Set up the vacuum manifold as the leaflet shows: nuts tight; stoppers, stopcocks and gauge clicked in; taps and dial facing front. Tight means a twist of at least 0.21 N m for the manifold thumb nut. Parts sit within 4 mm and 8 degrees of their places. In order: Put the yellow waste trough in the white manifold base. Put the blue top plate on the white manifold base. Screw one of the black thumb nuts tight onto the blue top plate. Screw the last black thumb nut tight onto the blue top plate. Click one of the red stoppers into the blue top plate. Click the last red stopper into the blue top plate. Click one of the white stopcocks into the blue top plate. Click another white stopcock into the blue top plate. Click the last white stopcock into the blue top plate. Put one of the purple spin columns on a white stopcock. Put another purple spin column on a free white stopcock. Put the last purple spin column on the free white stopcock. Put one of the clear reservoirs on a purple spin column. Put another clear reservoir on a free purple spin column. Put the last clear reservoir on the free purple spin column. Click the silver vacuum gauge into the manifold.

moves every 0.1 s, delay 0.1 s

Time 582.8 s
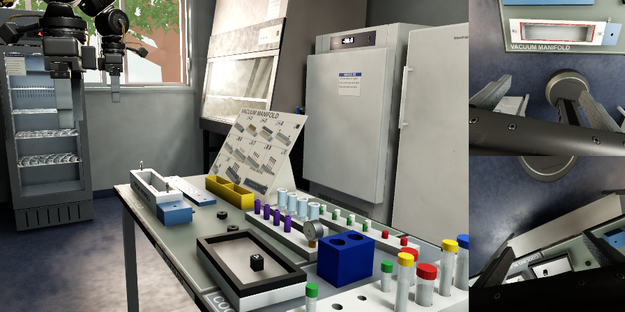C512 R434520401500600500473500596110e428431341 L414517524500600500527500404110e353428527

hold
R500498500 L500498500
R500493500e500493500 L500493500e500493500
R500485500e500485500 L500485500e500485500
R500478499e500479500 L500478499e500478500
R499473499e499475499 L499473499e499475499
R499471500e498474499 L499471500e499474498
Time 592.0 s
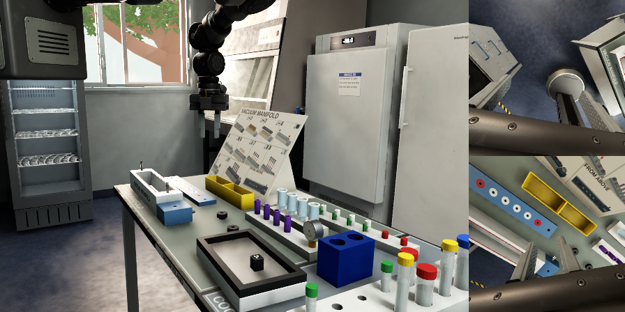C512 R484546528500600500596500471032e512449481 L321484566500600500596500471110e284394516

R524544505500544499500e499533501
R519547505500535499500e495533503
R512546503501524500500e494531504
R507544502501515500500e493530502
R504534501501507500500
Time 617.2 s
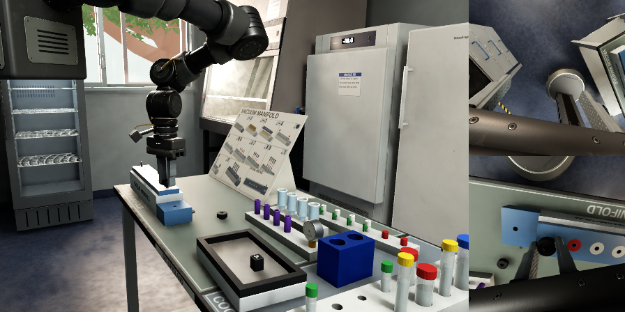C512 R455572494500600500424500565027e507474484 L321483566500600500596500471110e285394516

R499501500500549500500e501505498
R499501500501564500500
R499501500501565500500
R499501500500566500500e501504498
R499501500500566500500
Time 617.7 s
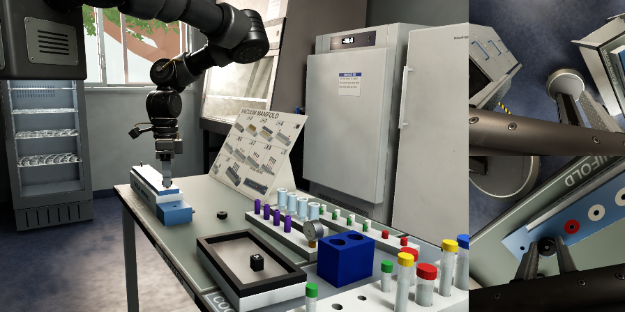C512 R455572494500600500498500600027e508476483 L321484566500600500596500471110e285394516

R499501500501567500500
R499501500501566500500
R499501500500566500500
R499501500500567500500e501504498
R499501500500566500500
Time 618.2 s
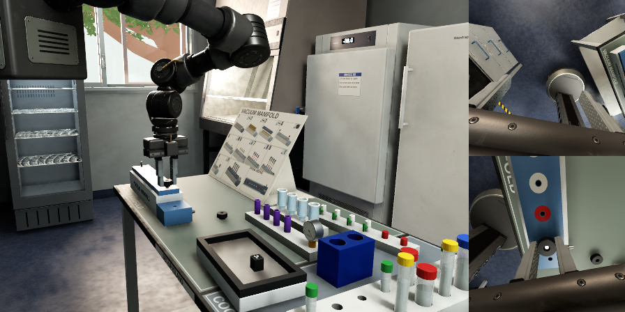C512 R455572494500600500589500546027e508479481 L321484566500600500596500471110e284394516

R499501500500566500500e498496503
R499501500500566500500
R499501500500566500500e499500501
R499501500500566500500
R499501500500567500500
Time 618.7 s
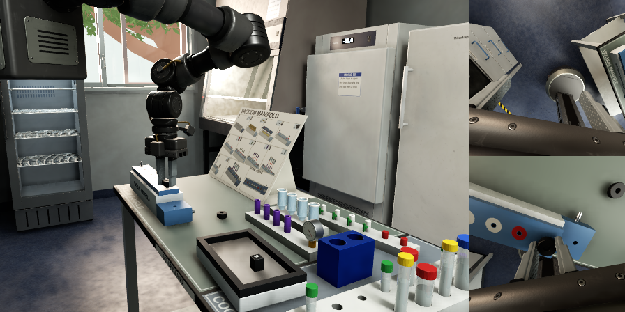C512 R455573494500600500580500440027e509479481 L321484566500600500596500471110e284394516

R499501500500566500500e498499502
R500501500500566500500e498494504
R500501500500566500500
R500501500500566500500
R500501500500566500500e500505498
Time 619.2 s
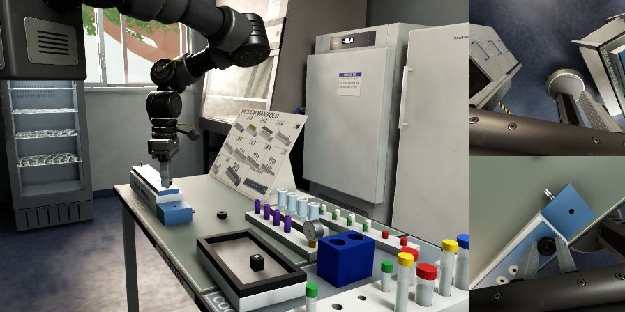C512 R455573494500600500482500402027e508478482 L320484566500600500596500471110e285394516

R499501500500566500500e498497503
R499501500500566500500e498494504
R499501500500562500514
R499501500500541500509
R499500500500518500500
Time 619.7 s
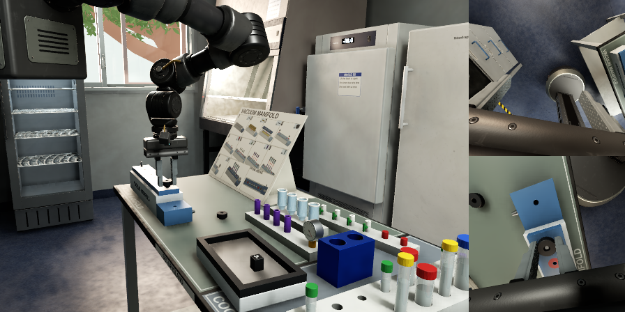C512 R455573494500600500405500469027e508478482 L321484566500600500596500471110e284394516

hold
R500500500500496500500
R500500500500475500500
R500499500500453500500e500494503
R500499500500439500500
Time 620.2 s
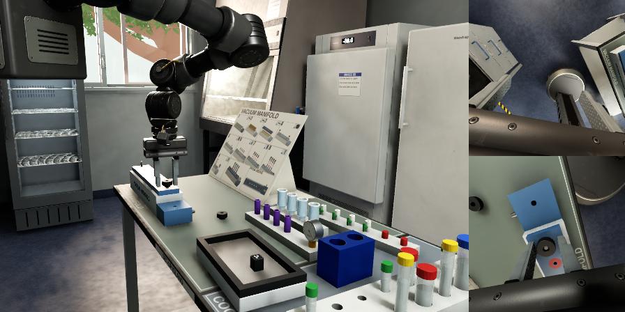C512 R454573494500600500410500457036e508479482 L320484566500600500596500471110e284394516

R501499499500436500500
R500500499500435500500e499493503
R500500500500435500500
R500500500500434500500
R500500500500435500500
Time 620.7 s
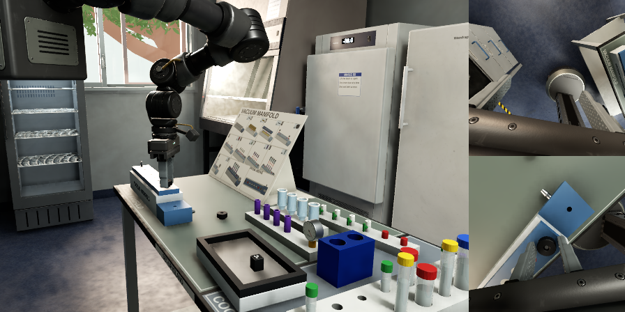C512 R454573494500600500496500400036e508475483 L320483566500600500596500471110e285394516

R500500500500436500500e497493504
R500500500500435500500
R500499500500435500500
R500500500500436500500
R500500500500435500500e497494504
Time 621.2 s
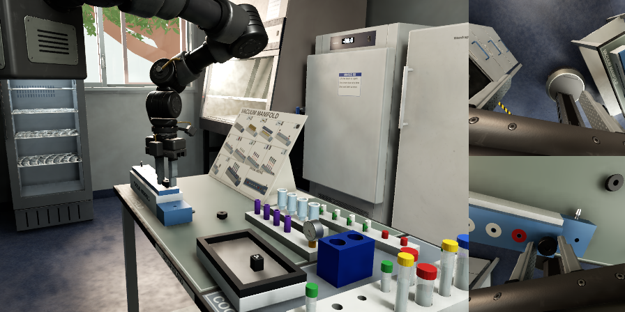C512 R454573494500600500587500451036e507473485 L320484566500600500596500471110e285394516

R500500500500435500500
R500499500500436500500e497491505
R500500499500435500500
R500500500500435500500
R500500500500436500500e497493504
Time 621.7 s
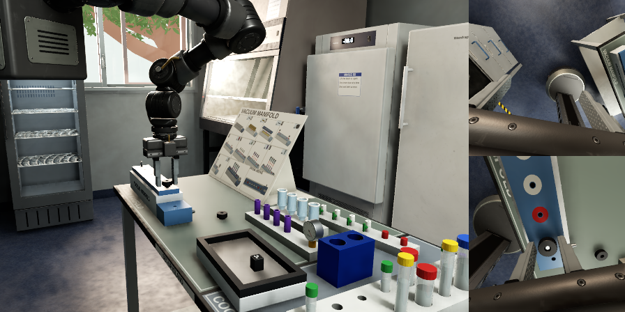C512 R454573494500600500583500556036e505470487 L320484566500600500596500471110e285394516

R500500500500435500500
R500500499500435500500e503502498
R500500500500436500500
R500500500500436500500
R500500500500435500500
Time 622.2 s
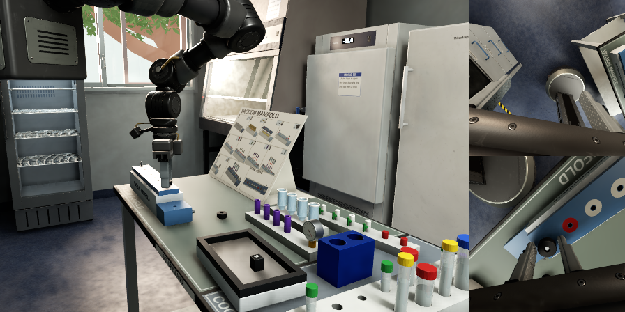C512 R454573494500600500489500599036e505469487 L320484566500600500596500471110e285394516

R500500500500439500484
R500499500500459500500
hold
hold
hold
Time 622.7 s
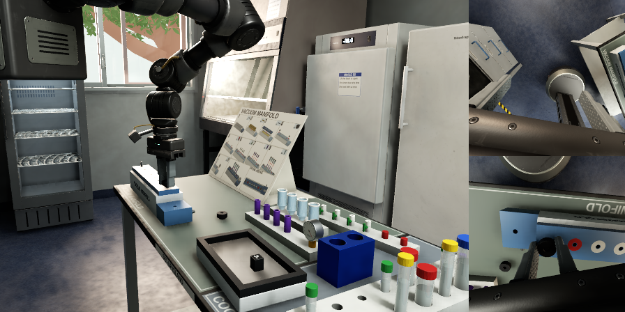C512 R454573494500600500428500569027e504468488 L321484566500600500596500471110e285394516

hold
R500499500500524500490e499500500
R500500500500549500500
R500500500500563500500
R500500500500565500500
R500500500500565500500e503505497
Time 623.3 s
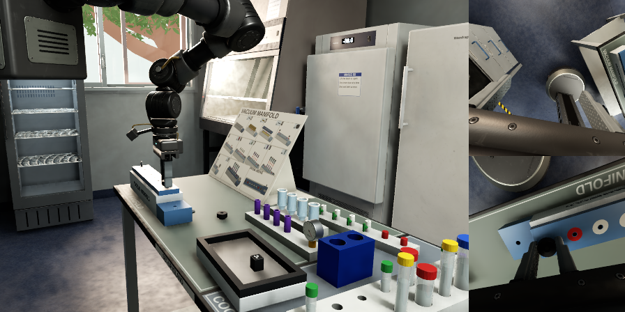C512 R454573494500600500472500596027e505469487 L320484566500600500596500471110e284394516

R500500500500565501500
R500500500500564500500
R500500500500565500500e504506496
R500500499500565500500
R500500499500564500500
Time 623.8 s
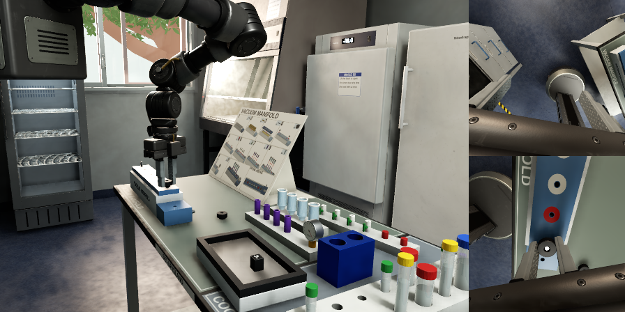C512 R455573494500600500573500568027e506472486 L320484566500600500596500471110e284394516

R500500499500564500500e502505497
R499500499500565500500
R499500499500565500500
R499500499501565500500e502505497
R499500499500565500500
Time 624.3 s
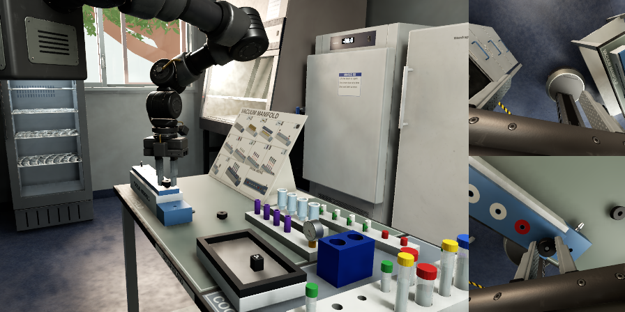C512 R455573494500600500594500467027e507475484 L321484566500600500596500471110e285394516

R499500499500565500500
R498500499500565500500
R498500499500565500500e501505498
R498500500500564500500
R498500500500564500500
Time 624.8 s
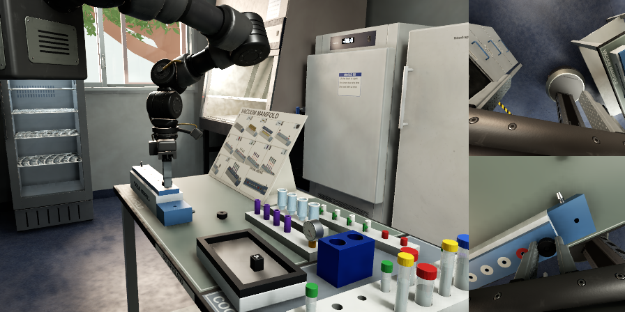C512 R455573494500600500512500401027e508478482 L321484566500600500596500471110e285394516

R498500500500565500500
R498500500500566500500e501504498
R498500500500565500500e498494504
R498500500500561500514
R499499500500540500508e499497502
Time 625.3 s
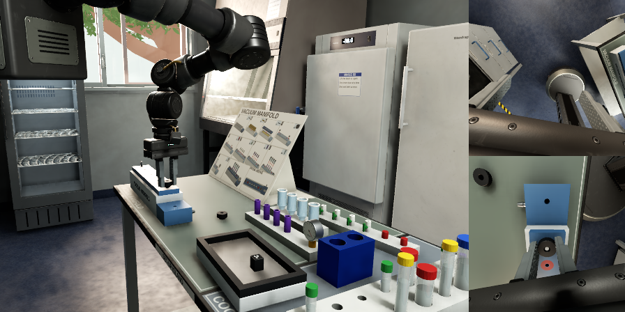C512 R455573494500600500418500443027e509479481 L321483566500600500596500471110e285394516

R499499501500518500500
hold
R500500500500496500500
R500500500500475500500
R500500500500453500500e499495503
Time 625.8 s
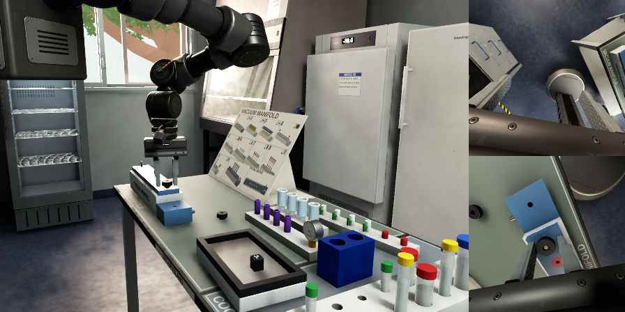C512 R454573494500600500403500475035e508478482 L320484566500600500596500471110e284394516

R500500500500439500500
R500500500500435500500
R500500500500436500500e498493504
R500500500500435500500
R500500500501436500500
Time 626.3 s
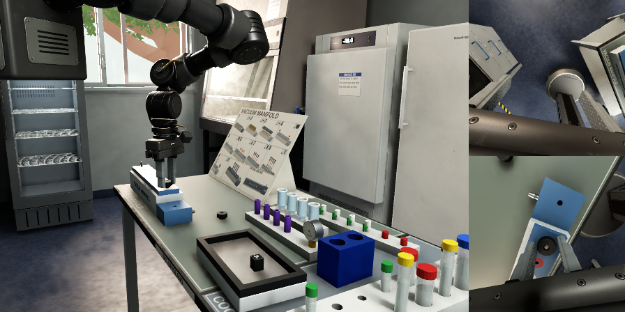C512 R454573494500600500464500407035e508476483 L320484566500600500596500471110e285394516

R500500499500435500500e499494503
R500500499500436500500
R500499500500435500500
R500500500500436500500e499492504
R500500500500435500500
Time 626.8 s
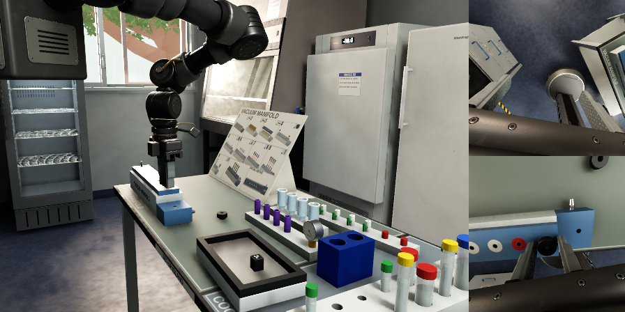C512 R454573494500600500566500425035e507473485 L321484566500600500596500471110e285394516

R500500500500435500500
R500499500500436500500e496493504
R500500499500436500500
R500500500500435500500
R500500500500435500500e499494503
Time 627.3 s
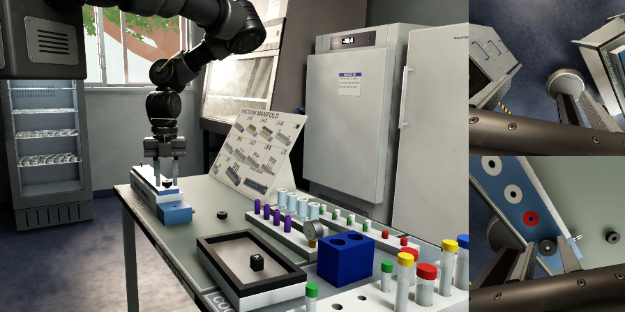C512 R454573494500600500597500525035e505470487 L321483566500600500596500471110e285394516

R500499500500435500500
R500500499500435500500e501501499
R500500500500435500500
R500500500500436500500
R500500500500436500500
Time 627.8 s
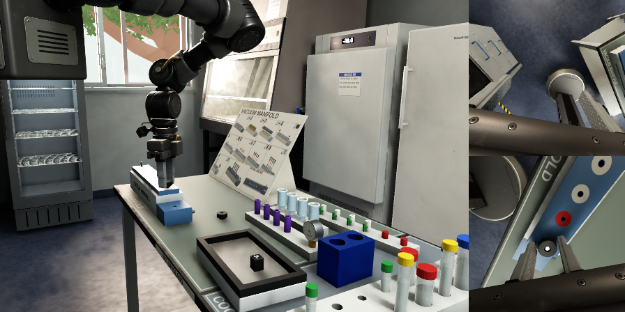C512 R454573494500600500521500598035e505469487 L320484566500600500596500471110e285394516

R500500500500435500500
R500500500500439500484
R500500500500460500500
R500500500499482500500
hold
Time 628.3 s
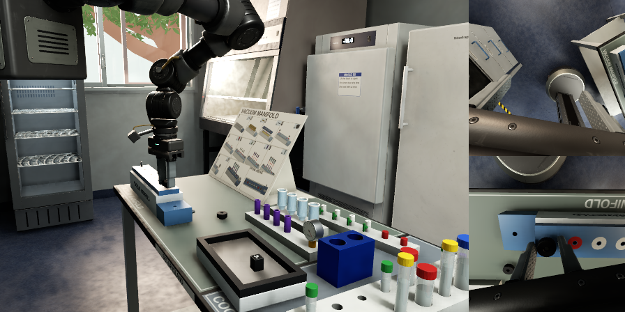C512 R454573494500600500430500572034e504467488 L320484566500600500596500471110e284394516

R500499500500500500500
hold
hold
hold
hold
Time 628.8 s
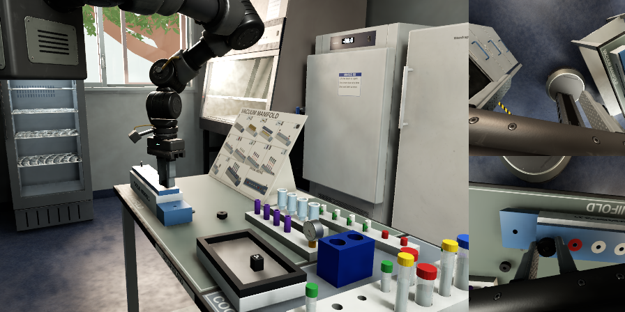C512 R455573494500600500428500569027e504467488 L320484566500600500596500471110e284394516

R500500500500524500500e500500500
R500500500500549500500
R500500500500563500500
R500500500500564500500
R500500500500565500500e502506497
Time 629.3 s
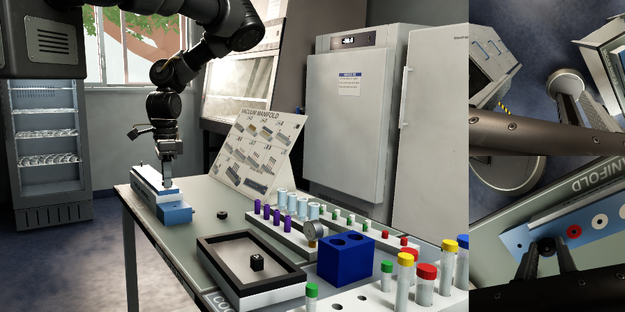C512 R454573494500600500482500598027e504468488 L320484566500600500596500471110e284394516

R500500500500565500500
R500500500500565500500
R500500500500564500500e502505497
R500500499500565500500
R500500499500565500500
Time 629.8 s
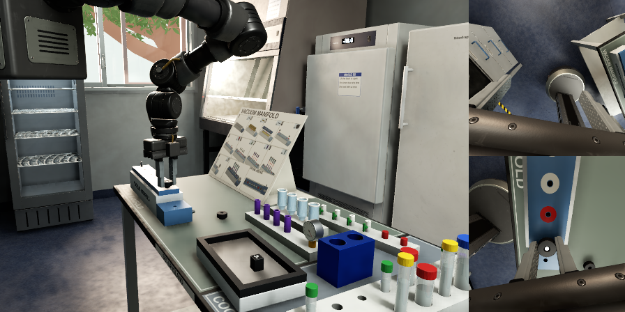C512 R455573494500600500580500560027e506471486 L320484566500600500596500471110e284394516

R500500499500565500500
R499500499500565500500e502504498
R499500499500564500500
R499500499500565500500
R499500499500565500500
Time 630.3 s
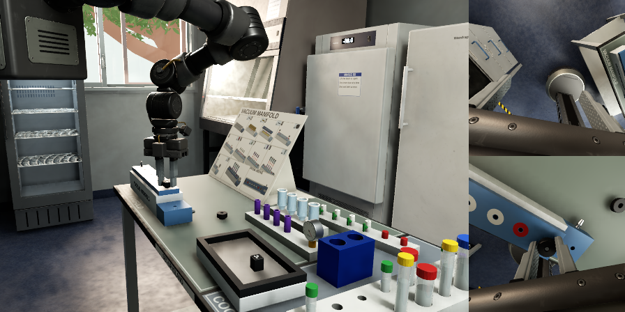C512 R455573494500600500590500457027e507474484 L321484566500600500596500471110e284394516

R499500499500565500500
R499500499500565500500e501504498
R498500499500564500500
R498500500500565500500
R498500500500565500500
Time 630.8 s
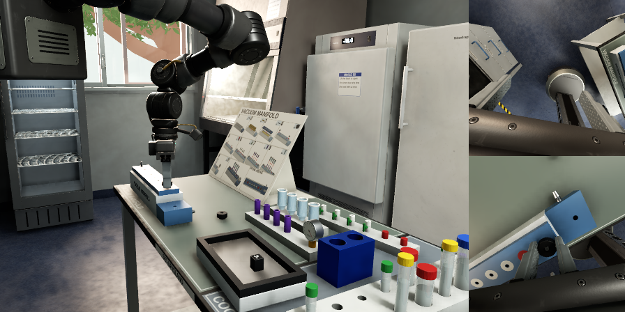C512 R455573494500600500502500400027e508477483 L321484566500600500596500471110e284394516

R498500500500565500500e501505498
R498500500500565500500
R498500500500565500500
R499500500500560500515
R499499500500540500508
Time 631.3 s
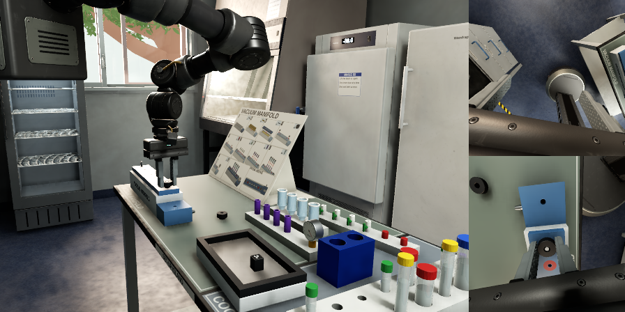C512 R455573494500600500412500452027e509480481 L321484566500600500596500471110e285394516

R499499501500518500500
R499500500
R500500500500496500500e499497502
R500500500500475500500e499495503
R500500500500453500500
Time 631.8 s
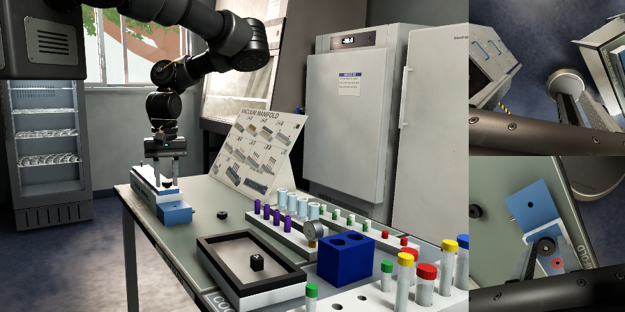C512 R454573494500600500404500472035e509481480 L320484566500600500596500471110e284394516

R500500500500439500500
R500500500500436500500e499494503
R500500500500436500500
R500500500500435500500
R500500500500435500500e499493504
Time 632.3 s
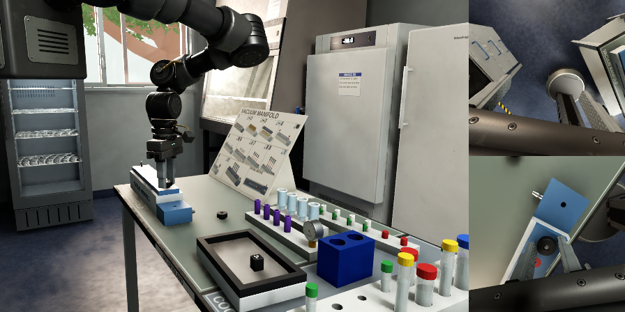C512 R454573494500600500474500403035e508479482 L320484566500600500596500471110e284394516

R501500499500436500500
R500499500501435500500
R500500500500436500500
R500499500500435500500e498493504
R500500500500436500500
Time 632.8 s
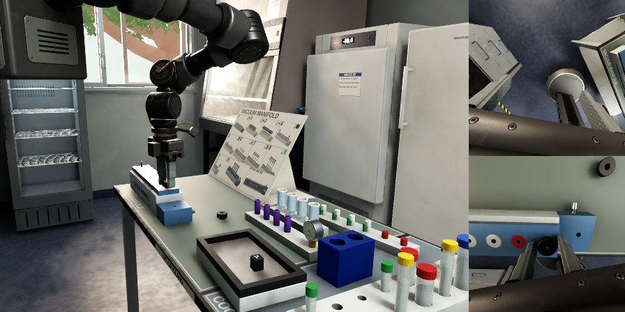C512 R454573494500600500574500433035e507476483 L320484566500600500596500471110e284394516

R500500500500435500500
R500500500500435500500e497493504
R500500500500436500500
R500499500500436500500
R500500499500435500500
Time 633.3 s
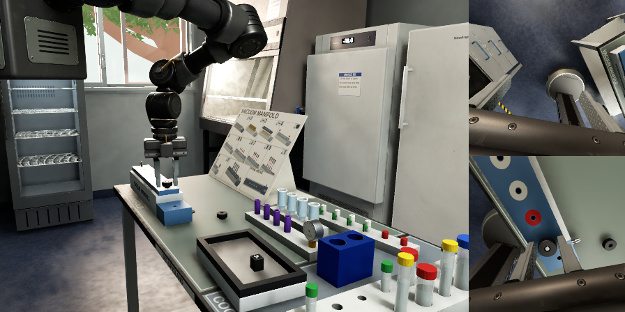C512 R455573494500600500593500536035e506473485 L320484566500600500596500471110e285394516

R500500500500435500500e498492504
R500500500500436500500
R500499500500436500500
R500500499499435500500
R500500500499435500500e496492505
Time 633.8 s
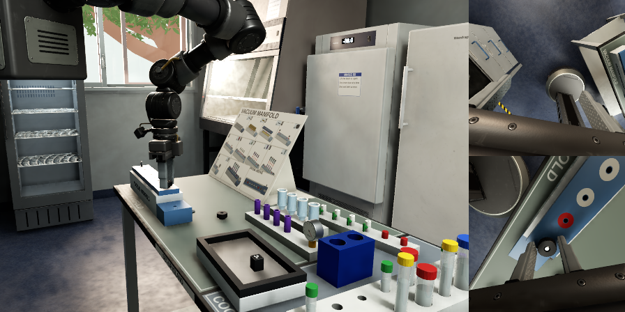C512 R454573494500600500511500599035e505470487 L320484566500600500596500471110e284394516

R500500500500436500500
R500499500500439500484
R500500500500459500500
R500500500
hold
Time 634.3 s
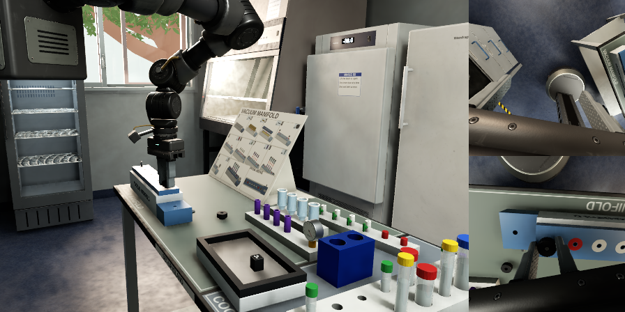C512 R455573494500600500429500570027e504467489 L320484566500600500596500471110e284394516

R500500500500500500500
hold
hold
R500500500500524500500
R500500500500549500500e501504498
R500500500500563500500
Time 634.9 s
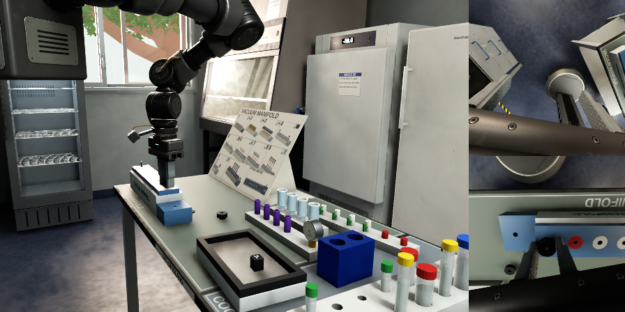C512 R455573494500600500443500582027e504467489 L320484566500600500596500471110e284394516

R500500500500564500500
R500500500500565500500
R500500500501565500500e502505497
R500500500501565500500
R500500500500565500500
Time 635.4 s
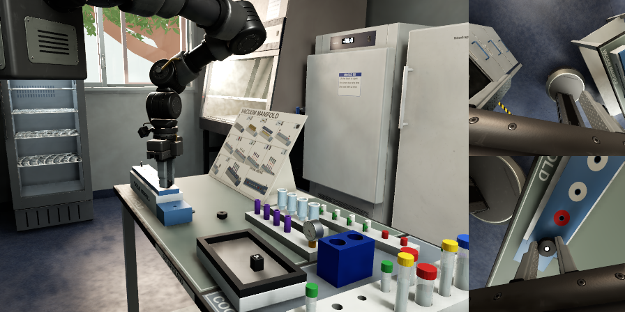C512 R454573494500600500547500588027e505470487 L321484566500600500596500471110e284394516

R500500500500564500500
R500500499500565500500e501506497
R499500499500564500500
R499500499500565500500
R499500499500565500500
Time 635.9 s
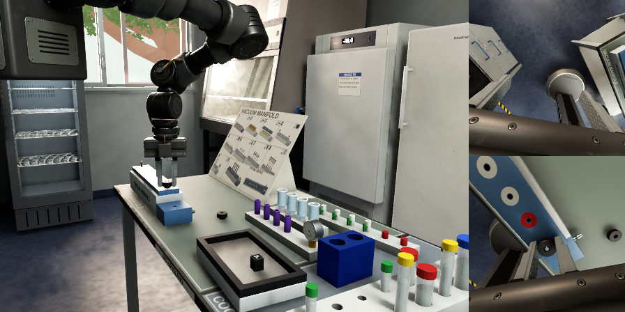C512 R455573494500600500600500499027e507473485 L321484566500600500596500471110e284394516

R499500499500565500500e501506497
R499500499500564500500
R499500499500565500500
R499500499500564500500e500505498
R499500499500564500500
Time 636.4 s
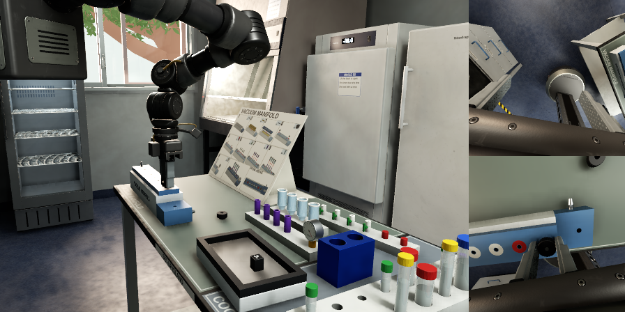C512 R455573494500600500544500410027e508477483 L321484566500600500596500471110e285394516

R498500500500564500500
R498500500500565500500
R498500500500565500500e500505499
R498500500500565500500
R499500500500564500500
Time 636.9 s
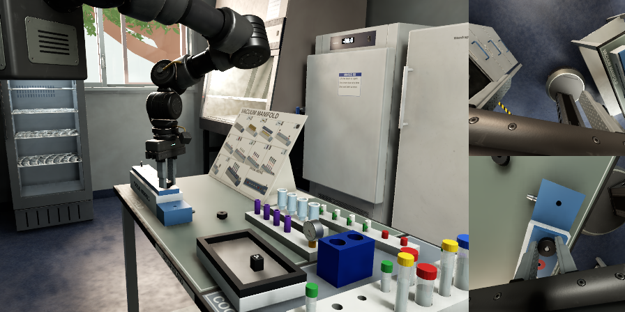C512 R455573494500600500440500420027e508479481 L321484566500600500596500471110e285394516

R499500500500561500515
R499500500500540500508
R499500500500517500500
hold
R500500500500496500500
